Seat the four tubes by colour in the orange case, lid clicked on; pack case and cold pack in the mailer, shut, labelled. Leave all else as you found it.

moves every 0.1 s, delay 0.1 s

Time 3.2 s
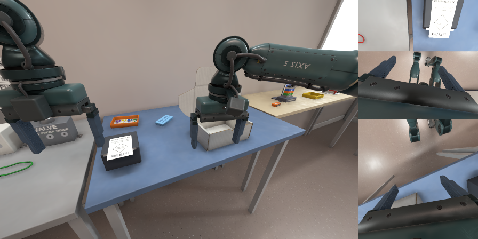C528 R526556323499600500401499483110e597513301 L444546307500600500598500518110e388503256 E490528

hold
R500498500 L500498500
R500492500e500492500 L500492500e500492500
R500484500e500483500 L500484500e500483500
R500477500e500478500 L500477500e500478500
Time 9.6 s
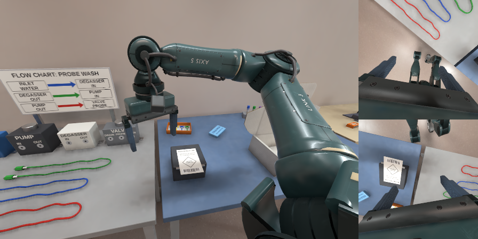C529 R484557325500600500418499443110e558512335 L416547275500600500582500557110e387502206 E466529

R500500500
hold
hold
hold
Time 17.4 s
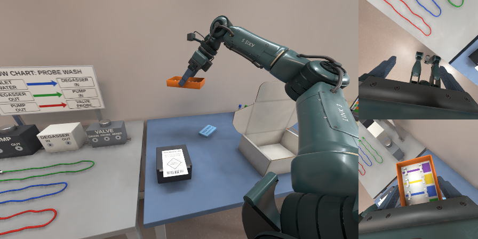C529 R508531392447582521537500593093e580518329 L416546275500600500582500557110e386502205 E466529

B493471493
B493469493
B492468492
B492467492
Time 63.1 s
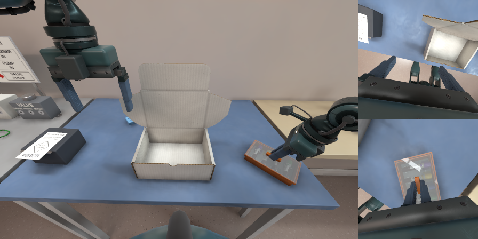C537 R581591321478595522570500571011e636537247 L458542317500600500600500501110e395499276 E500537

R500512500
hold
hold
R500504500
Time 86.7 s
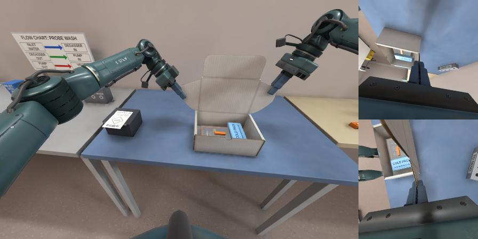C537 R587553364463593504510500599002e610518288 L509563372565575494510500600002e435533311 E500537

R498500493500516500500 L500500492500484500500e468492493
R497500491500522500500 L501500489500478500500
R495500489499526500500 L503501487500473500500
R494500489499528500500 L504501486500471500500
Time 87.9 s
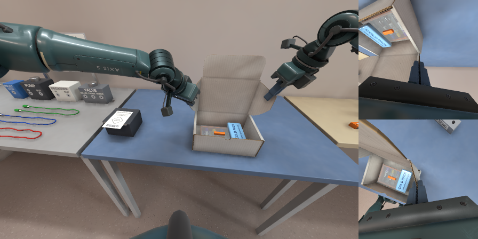C537 R578553353488593536594500533002e622512269 L515563358535575557414500552002e430503300 E500537

R487501496503529500500e491484503 L513502494502471500500
R487503494506527500500e494487500 L513503494506472499500
R490508490514520500500e505501492 L509508492514479498500
R494513485521512499500e517516483 L505512491521488497500
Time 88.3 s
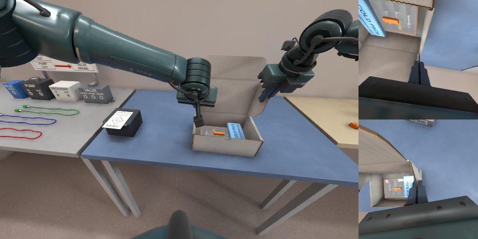C537 R573555351504590544600499493002e621508269 L521565355510570571401500514002e448498299 E500537

R498516482524504499500e523527478 L500514491524496498500
R499516484523499498500e523532479 L499514493523500499500
R499513488518497498500e516529485 L498512495518501500500
R499509492511498499500e510522491 L499508497512501500500
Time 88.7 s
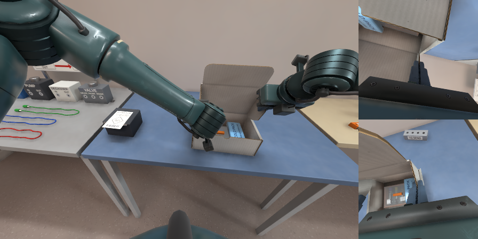C537 R572560345509572569599500488002e628517262 L521570352509546589400501510002e456499299 E500537

R500504496505499501500e505511494 L499504499
Re502504496
L500500500500499501500
hold
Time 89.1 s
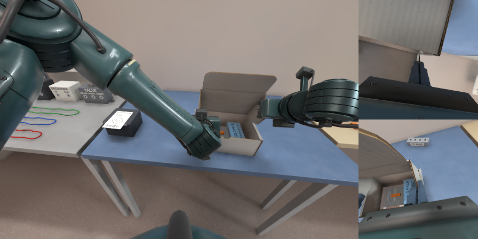C537 R572562343509564576599499489002e630522260 L521572351511536593401501511002e459501299 E500537

L500500501
R500500500500500501522
hold
hold
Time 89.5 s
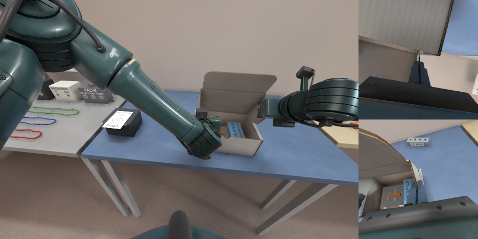C537 R572562343509564576599499489004e630522260 L521572351510536593401501511002e459501299 E500537

R500500500
hold
hold
R500499499
R500495493
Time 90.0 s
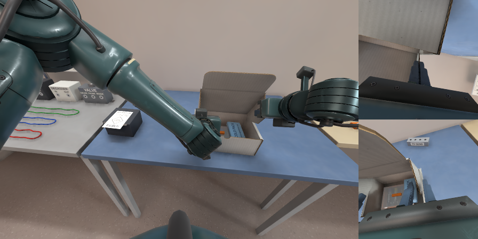C537 R572562343508564576599500489024e630523260 L521572351510537592401501511002e459501299 E500537

R499488487499499499504
R499477481497494496500
R500468479494488493508
R501461478490482489500
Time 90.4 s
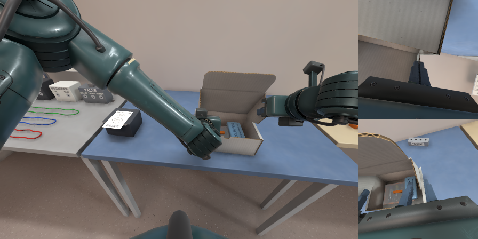C537 R572557338507565575600498493028e631523256 L521572351510537592401501511002e459501299 E500537

R501457480487478486507
R500455483486475486500
R499455486486473486506e492477502
R496458493487473486500e488471507
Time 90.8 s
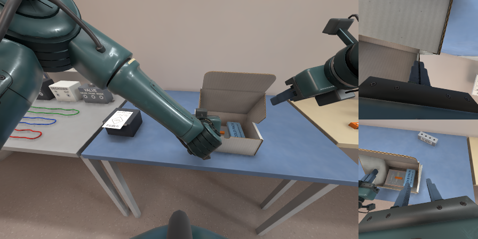C537 R572539329498577564595482524041e631519252 L521572351510537592401501511002e459501299 E500537

R490459502489473487507e482466515
R483463517491473488500
R477469530494474489507
R473478539495475488500
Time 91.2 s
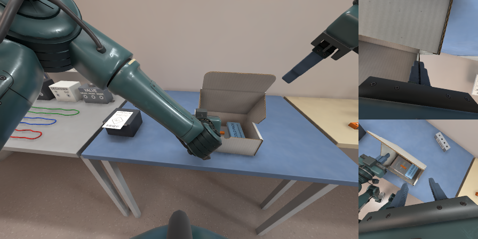C537 R568522330491587549574473562054e624506258 L521572351510537592401501511002e459501299 E500537

R472487542496475486504
R475500538495475484500
R481512530495476483500
R487521524495479484500
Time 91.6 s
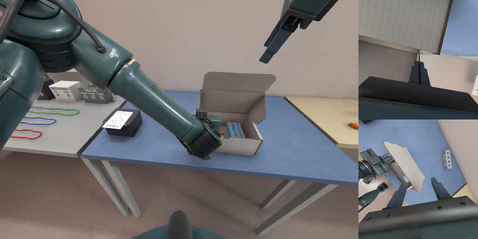C537 R557516346493592538541468585065e608496275 L521572351510537592401501511002e459501299 E500537

R491526519495483486500e478500520
R495524514496489491500
R498520508499495496500
R499515497500499499500
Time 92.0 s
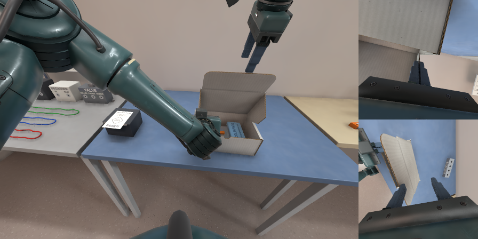C537 R552526354502595531511469595065e598496284 L521572351510537592401501511002e459501299 E500537

R499513487
R498514481500500500500
R498519479
R498525481
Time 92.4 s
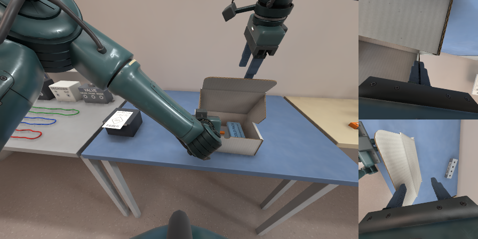C537 R552532351503595531510469595065e602497283 L521572351510536593401501511002e459501299 E500537

R499528486
R500530493496500500500
R500531499493500501500e500508507
R500530505487500501500
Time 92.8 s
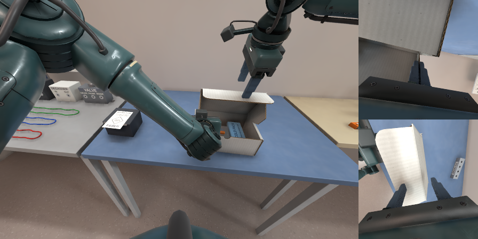C537 R551542346503595530510470595065e606501281 L521572351510535593401500511002e460501299 E500537

R501527508483500502496
R501523509483500502500
R501517508486500501487
R501511504491500500500
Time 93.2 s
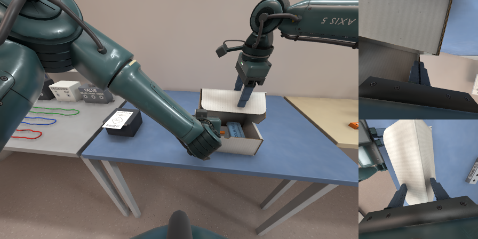C537 R551553348500600507511493599057e600505290 L521572351510536593401501511002e459501299 E500537

R501510500
R501510499498500500497
hold
R501508498
